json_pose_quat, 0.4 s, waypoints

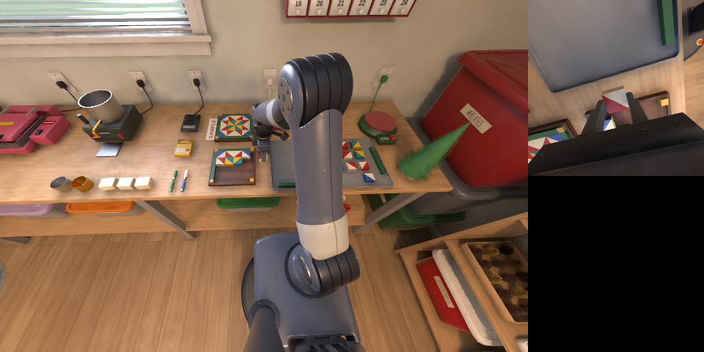R 515 129 73, 0 0 -100, -100 1 0, 39. Base. Camera 11 151 687, 54 -3 -84, -5 -100 0
{"arm": {"position": [0.515, 0.129, 0.073], "rotation": [0.001, -0.702, 0.712, -0.002], "gripper": 0.039}, "base": [0.000, 0.000, 0.000]}

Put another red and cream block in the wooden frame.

{"arm": {"position": [0.526, 0.205, 0.061], "rotation": [0.004, -0.705, 0.710, 0.000], "gripper": 0.036}}
